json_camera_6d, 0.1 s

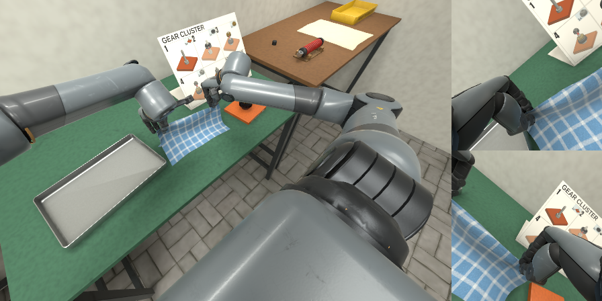R -58 -189 714, -4 55 84, -67 -63 38, 0, tips 17 33 121, 23 42 122, 6 45 123, -13 48 121. L -230 -83 636, -5 56 83, 67 63 -39, 0, tips 16 -29 122, 23 -44 122, 6 -44 123, -13 -48 121. Base. Camera 1378, 0 -60 -80
{"right": {"position": [-0.058, -0.189, 0.714], "rotation": [-0.740, 0.545, -0.395, -0.672, -0.634, 0.382], "gripper": 0.000, "thumb": [0.017, 0.033, 0.121], "index": [0.023, 0.042, 0.122], "middle": [0.006, 0.045, 0.123], "ring": [-0.013, 0.048, 0.121]}, "left": {"position": [-0.230, -0.083, 0.636], "rotation": [0.741, -0.535, 0.406, 0.670, 0.633, -0.387], "gripper": 0.000, "thumb": [0.016, -0.029, 0.122], "index": [0.023, -0.044, 0.122], "middle": [0.006, -0.044, 0.123], "ring": [-0.013, -0.048, 0.121]}, "base": [0.000, 0.000, 0.000]}

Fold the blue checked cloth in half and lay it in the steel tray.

{"right": {"position": [-0.060, -0.194, 0.706], "rotation": [-0.739, 0.545, -0.395, -0.672, -0.636, 0.380], "gripper": 0.000, "thumb": [0.018, 0.041, 0.119], "index": [0.023, 0.037, 0.120], "middle": [0.006, 0.042, 0.122], "ring": [-0.013, 0.048, 0.121]}, "left": {"position": [-0.231, -0.087, 0.627], "rotation": [0.741, -0.535, 0.406, 0.670, 0.633, -0.387], "gripper": 0.001, "thumb": [0.018, -0.043, 0.118], "index": [0.022, -0.037, 0.119], "middle": [0.006, -0.042, 0.122], "ring": [-0.013, -0.048, 0.121]}, "base": [0.000, 0.000, 0.000]}
